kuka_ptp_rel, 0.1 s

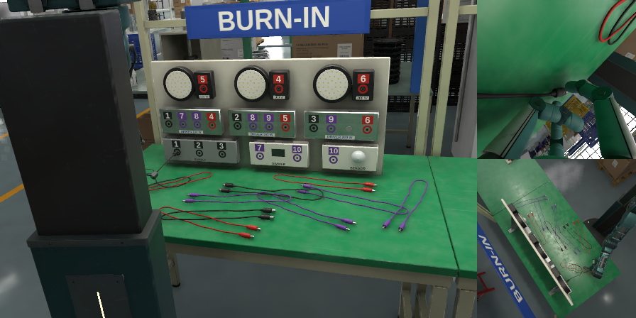R joints -20 28 58 1 -92 -167, 392 139 13, -71 -8 -70, -70 -8 71, 37, tips 0 30 107, 22 13 152, -22 13 152. Torso joints 726. Base. Camera -819 -360 676, 92 9 -39, 7 -100 -7

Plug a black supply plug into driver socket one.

PTP_REL {A1 0.04, A2 0.18, A3 -0.65, A4 -0.01, A5 0.47, A6 -0.05}
GRIP(37.1)
